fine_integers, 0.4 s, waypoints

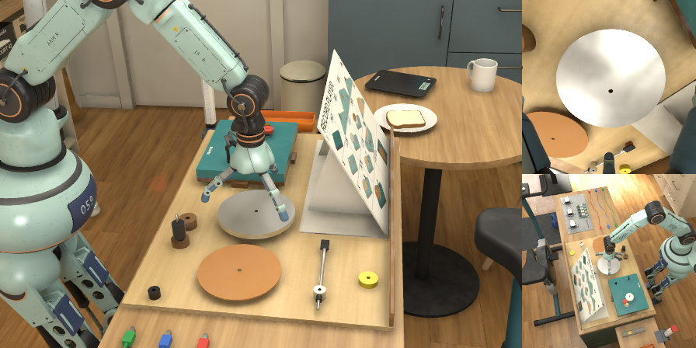R 515 -49 68, 0 0 -100, 97 26 0, 142, tips 0 -108 127, 96 55 129, -95 55 129. Base. Camera 760 -1206 869, -16 83 -53, 99 16 -5
51459,-4856,6842,-19152,-24876,-9,14210,0,-10835,12731,9567,5540,12858,-9509,5499,12885,0,0,0

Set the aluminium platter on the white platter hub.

51518,-4754,6218,-19198,-24889,-1,14170,0,-10845,12745,9588,5560,12833,-9564,5540,12857,-4,7,0
